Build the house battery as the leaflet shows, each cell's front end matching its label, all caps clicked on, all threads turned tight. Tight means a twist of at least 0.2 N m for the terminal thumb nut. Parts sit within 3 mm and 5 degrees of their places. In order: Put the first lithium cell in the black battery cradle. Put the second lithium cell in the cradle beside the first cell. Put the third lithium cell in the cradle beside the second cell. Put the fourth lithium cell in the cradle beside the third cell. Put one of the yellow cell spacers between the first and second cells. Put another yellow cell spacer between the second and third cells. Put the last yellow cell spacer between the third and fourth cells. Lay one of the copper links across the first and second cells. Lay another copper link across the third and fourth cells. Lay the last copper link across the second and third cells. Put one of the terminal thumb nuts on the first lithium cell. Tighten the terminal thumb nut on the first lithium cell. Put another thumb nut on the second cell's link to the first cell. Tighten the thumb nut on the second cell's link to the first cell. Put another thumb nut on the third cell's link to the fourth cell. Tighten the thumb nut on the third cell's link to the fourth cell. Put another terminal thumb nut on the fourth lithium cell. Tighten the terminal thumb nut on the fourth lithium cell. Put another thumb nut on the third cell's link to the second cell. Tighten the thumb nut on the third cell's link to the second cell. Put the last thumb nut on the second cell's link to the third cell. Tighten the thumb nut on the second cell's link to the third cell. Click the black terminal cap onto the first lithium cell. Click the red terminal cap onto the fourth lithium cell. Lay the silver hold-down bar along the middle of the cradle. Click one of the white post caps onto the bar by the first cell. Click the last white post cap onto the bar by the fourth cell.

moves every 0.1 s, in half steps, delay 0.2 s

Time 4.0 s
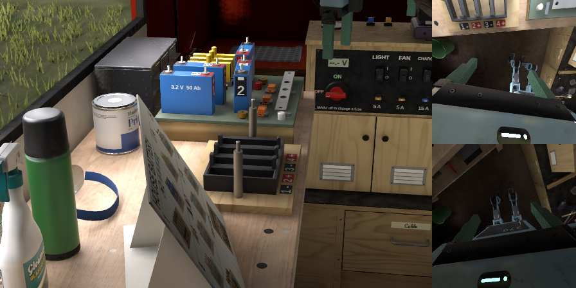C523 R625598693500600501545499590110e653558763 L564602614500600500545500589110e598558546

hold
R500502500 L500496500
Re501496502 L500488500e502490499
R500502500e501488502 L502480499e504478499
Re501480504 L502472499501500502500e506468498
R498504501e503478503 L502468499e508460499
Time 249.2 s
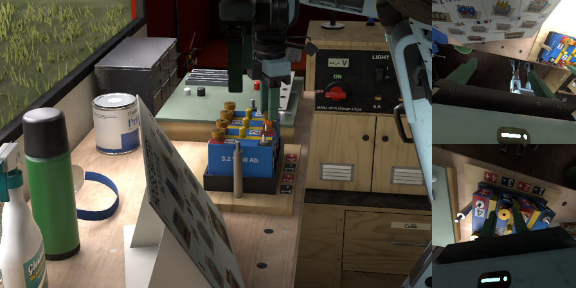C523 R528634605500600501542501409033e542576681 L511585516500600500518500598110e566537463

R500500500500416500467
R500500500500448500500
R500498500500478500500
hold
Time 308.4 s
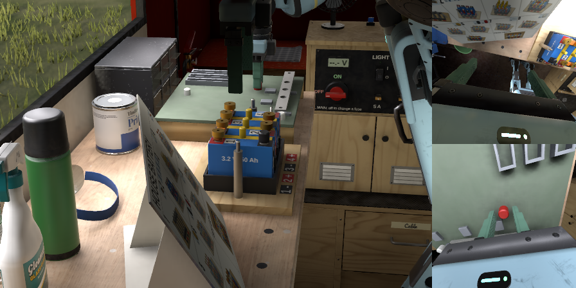C523 R529651711501600501517499599036e601579729 L511585516501600500518500598110e566537463

R500500500
hold
hold
R500498500
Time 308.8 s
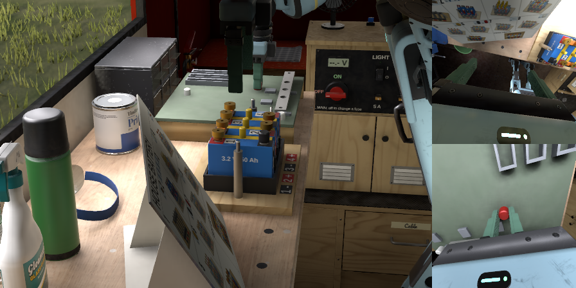C523 R529652711500600501517499599021e601579729 L511585515501600500518500598110e566537463

R500488500
R499472498
R500450491
R501434477
R502438442
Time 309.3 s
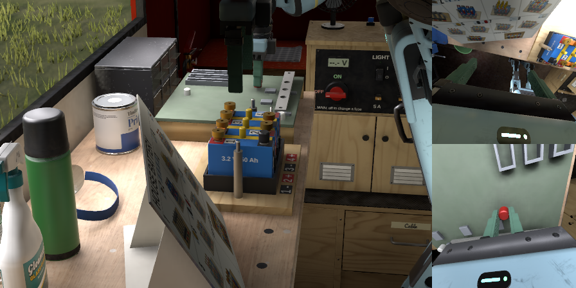C523 R529649711500600501517499599021e602579729 L511585516501600500518500598110e566537463

R502456408e469472490
R500470384e458466486
R501476374e445468480
R503478368e434466472
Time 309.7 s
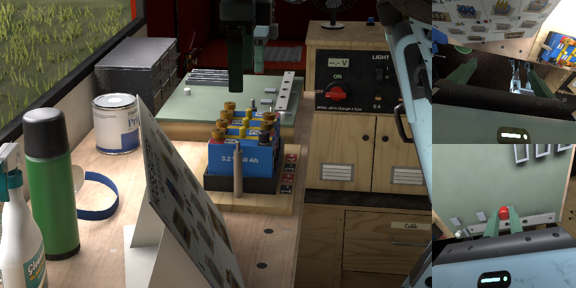C523 R529637699500600501517499599021e600575728 L511585516501600500518500598110e566537463

R501478369e424462462
R501478369e420460455
R503480368499498498500e417462445
R501478369e417460436
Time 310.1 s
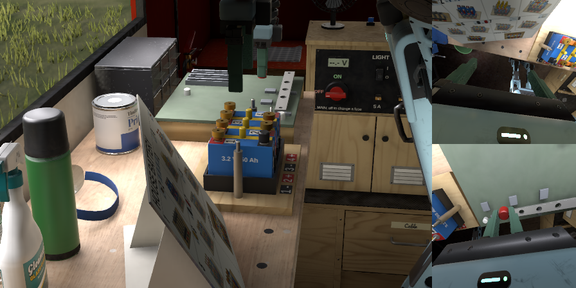C523 R529632672500600501517499599021e586567722 L511585516500600500518500598110e566536463

R501478369e418460426
R501478374e424464421
R502480383e433470420
R500484404e449478432
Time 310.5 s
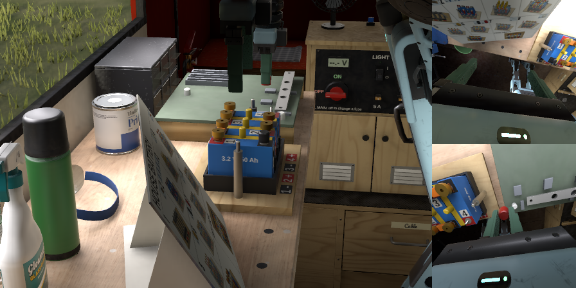C523 R529628644500600502516498599021e568558708 L511585516500600500518500598110e566537463

R500490429e464486447
R502500453e476494465
R501506472
R499512487
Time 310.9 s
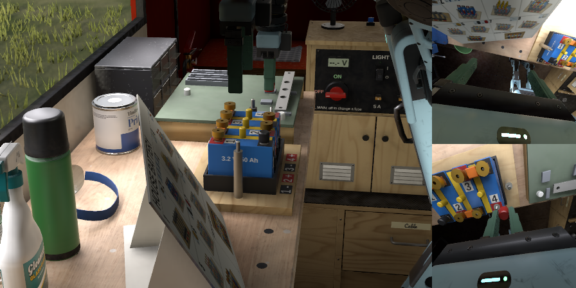C523 R529624623500600502516498599021e556553693 L511585515501600500518500598110e566537463

R499510494
R500508500
hold
hold
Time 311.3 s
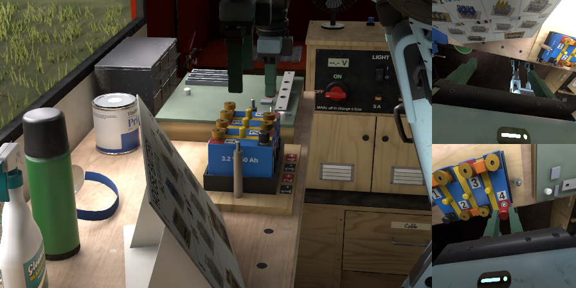C523 R529626619500600501516499599021e554553689 L511585515501600500518500598110e566537463

hold
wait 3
R502510499
R504522498
R504526498
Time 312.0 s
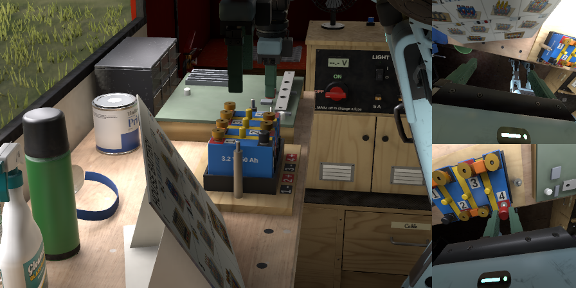C523 R529627619500600501516499599021e554554690 L511585515501600500518500598110e566537463

R502526499
R500526500498500501500
R501528502
R500526500
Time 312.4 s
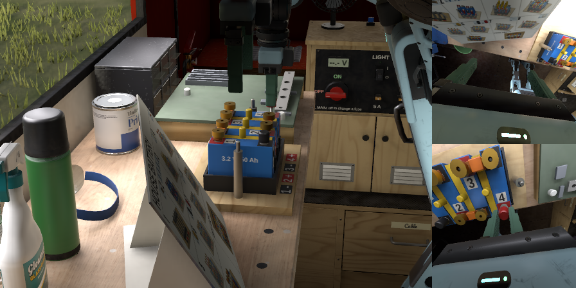C523 R530632619500600501516499599021e553556689 L511585515501600500518500598110e566537463

R500522500
R500516500
R500514500
R500508500
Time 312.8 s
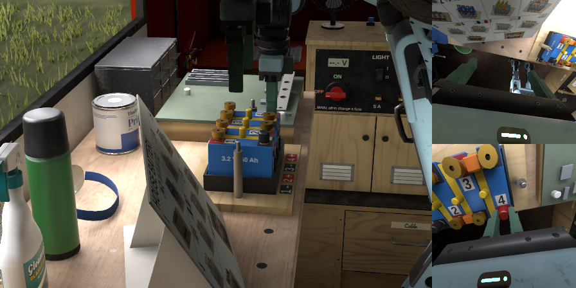C523 R530636619499600501516500599021e552558689 L511585515500600500518500598110e566537463

R500504500e501494497
R500498500
R500494500
R500492500
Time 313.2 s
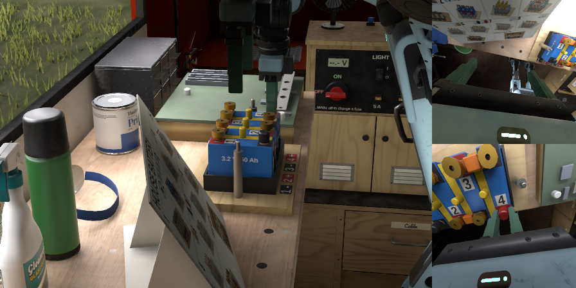C523 R530636619499600501516500599021e552558689 L511585516501600500518500598110e566537463

hold
hold
R500492500500500500511
hold
hold
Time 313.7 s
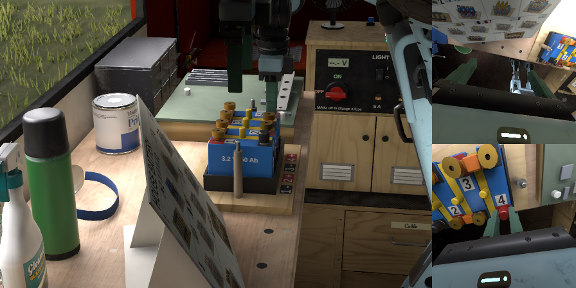C523 R530636619500600500516500599021e552557689 L511585515501600500518500598110e566536463

hold
R500496500
R500482500
R501464506
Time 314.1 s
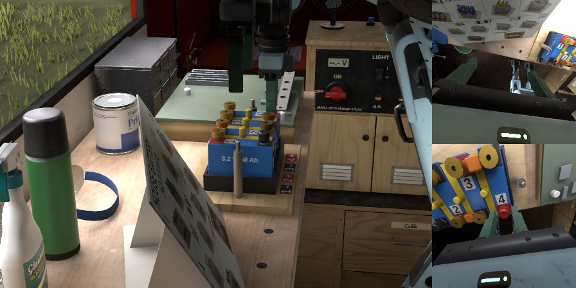C523 R530635619500600500516500599032e552557689 L511585515500600500518500598110e566536463

R503452514500498500500
R507460530502490499500
R510478552502476499500
R515500576502460499500e546518566
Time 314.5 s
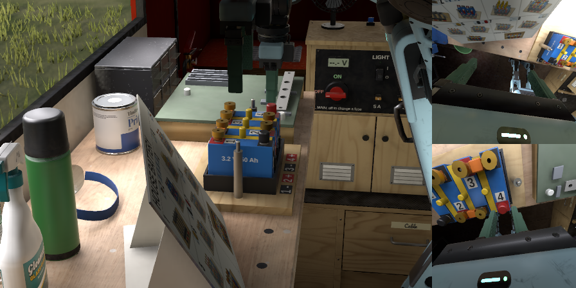C523 R530628620500600500515500599032e555554691 L511585515501600500518500598110e566536463

R519516601502444499500e563528582
R523526617502432499500e576538588
R526528625504424498500e588548586
R526528625504422498516e595550578
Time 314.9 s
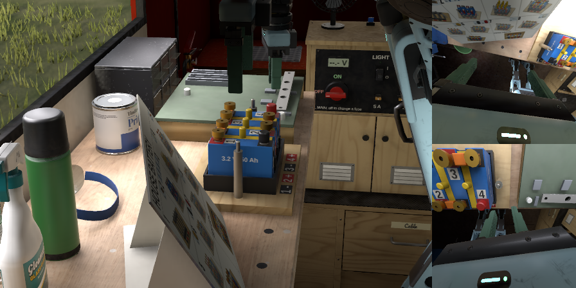C523 R533627636500600501487499599032e564557704 L511585515501600500518500598110e566537463

R524524622504420498500e601546568
R523526620504422498500e602548556
R523526620504424498500e602546544
R523526620505426497500
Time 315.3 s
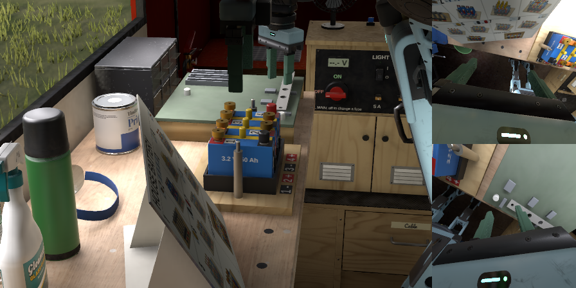C523 R539632662501600503436499577048e585568722 L511585516500600500518500598110e566537463

R521522612504438498500
R519522597504452498500
R512520571504466498500
R506518545502478499500
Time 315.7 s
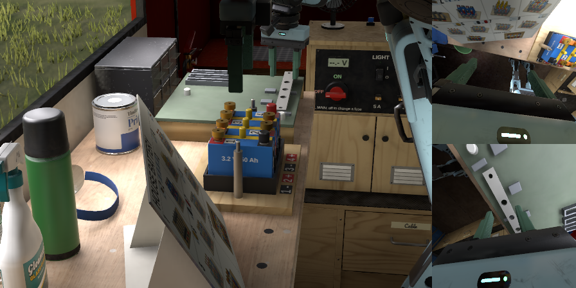C523 R544638687501600504406500534048e606578729 L511585516501600500518500598110e566536463

R502518524503490501500
R501516511
R499510503
R500502500500500500500
